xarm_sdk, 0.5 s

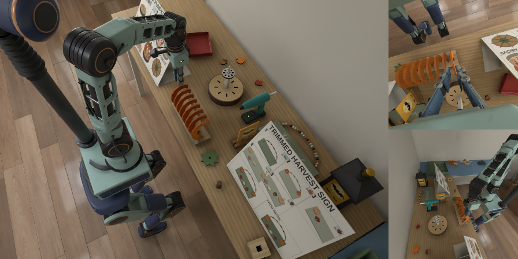R 359 182 197, 1 -1 -100, 0 100 -1, 19. Base. Camera 88 -495 1061, 22 43 -87, 89 -45 0
arm.set_servo_cartesian([358.9, 182.0, 196.6, -179.7, 0.8, 179.8])
arm.set_gripper_position(114)
base.move(0.0, 0.0, 0.0)

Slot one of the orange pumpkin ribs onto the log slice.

arm.set_servo_cartesian([361.0, 182.3, 184.7, -179.9, 0.2, 179.6])
base.move(-0.1, 0.0, 0.0)
